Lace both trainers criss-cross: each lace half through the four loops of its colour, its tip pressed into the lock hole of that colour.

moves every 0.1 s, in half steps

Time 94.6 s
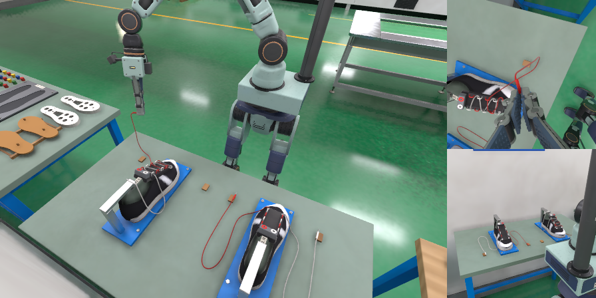C545 R425620413494595469492530595004e494505467

R515562385483546497500
R515560392486544497500
R519554401486542497500
R526544419489534498500
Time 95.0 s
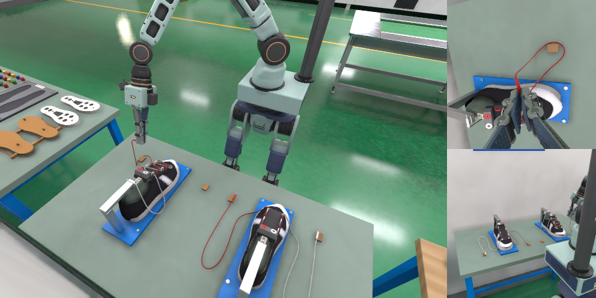C545 R429633389486592462524540588004e489509454

R534534440492524498500
R541526454494518499500
R544522462496514501500
R537514472497510499500
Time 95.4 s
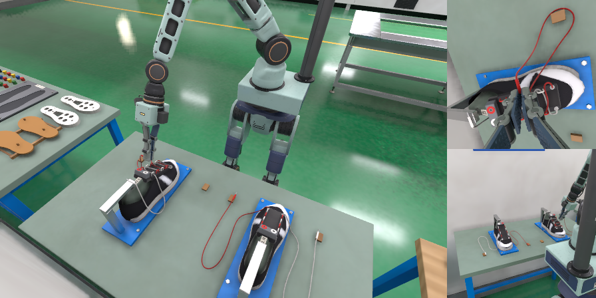C545 R437640377480590461538544581004e491510445

R525508483
R512504492499502498500
hold
hold
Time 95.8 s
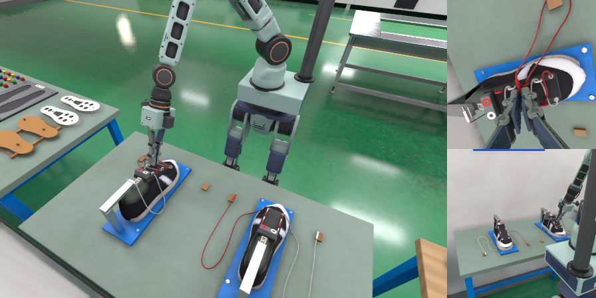C545 R441641375480590460540545580004e492510443

hold
hold
hold
hold
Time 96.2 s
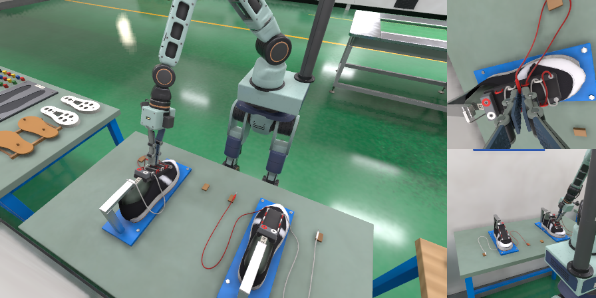C545 R441641375480590460540545580004e491510443

R500508493
R498514487
R498516487
R498512494
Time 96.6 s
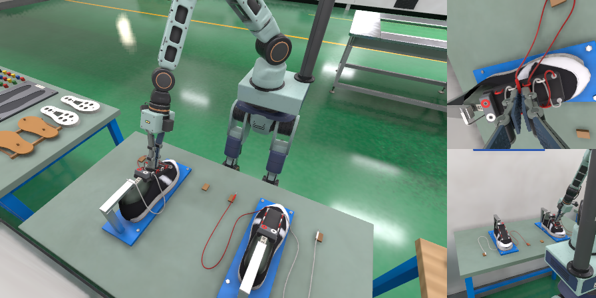C545 R440643373480590460540544580004e490512441

R499506498
R500502500500500500510
R499502498500500500506
hold
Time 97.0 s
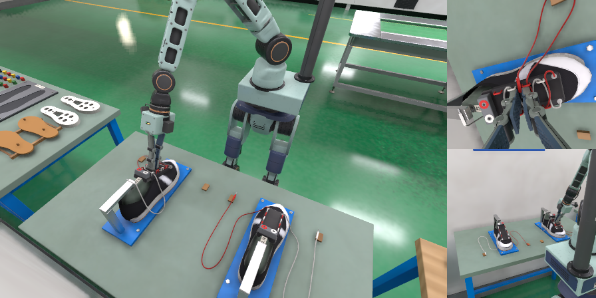C545 R440644373480589460540545580011e490512441

hold
R500500500
R501492504
R503484508
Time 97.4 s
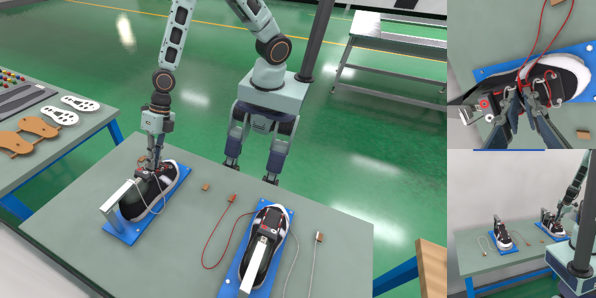C545 R440643373480589460540545580012e490512441

R504478512
R499478513
R481486515
R465496517
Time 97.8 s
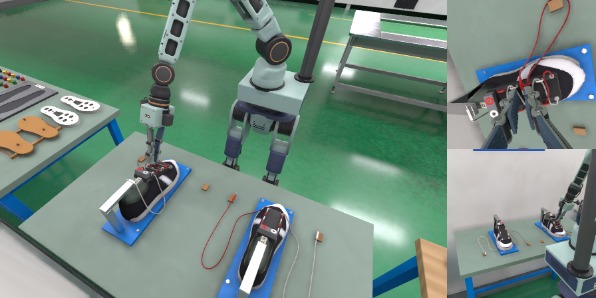C545 R439639376480589460540545580012e492509444

R461504515
R469506512
R483502507
hold
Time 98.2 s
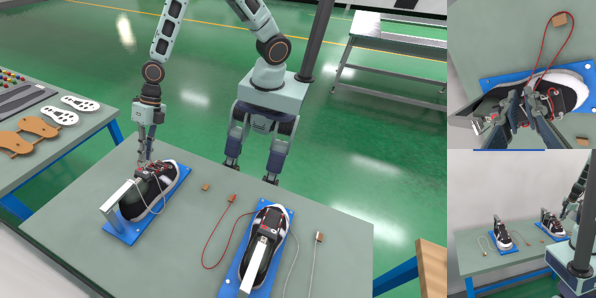C545 R433640378480590460540545580012e489512446

R500500500
hold
hold
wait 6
R499510498500500500503
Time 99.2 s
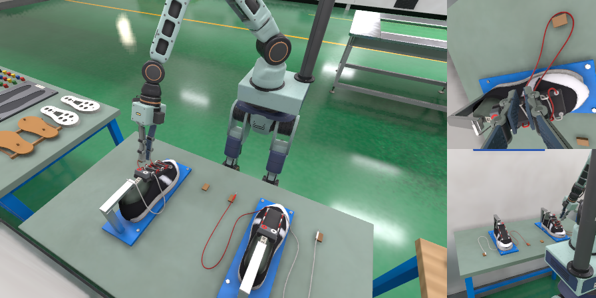C545 R433640378480589460540545580012e489512446

R497518495
R495522493
R495520493
R500514493
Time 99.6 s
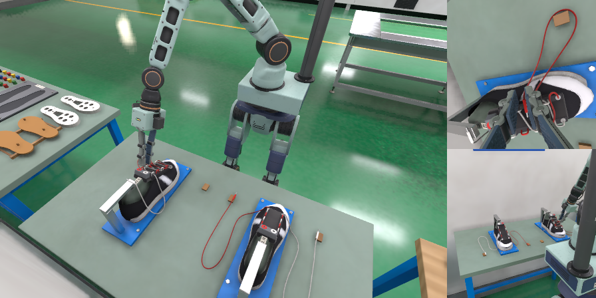C545 R432645377480590460540545580015e486514445

R504504495
R505500497
hold
hold
R502500499500500500485
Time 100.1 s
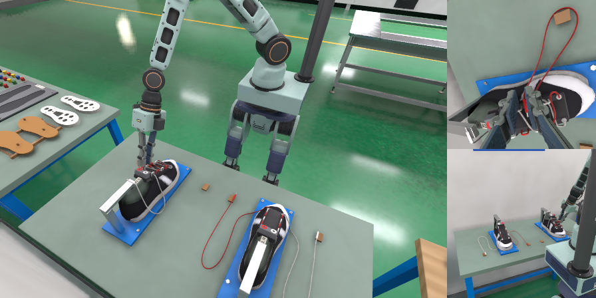C545 R432645376480589460540545580015e486515444

hold
hold
R502500499
hold
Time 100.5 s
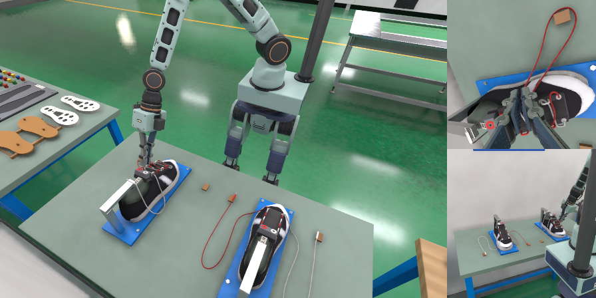C545 R432645376479589460540545580004e486515444

hold
R502496499
R505484504
R510474510501504502500
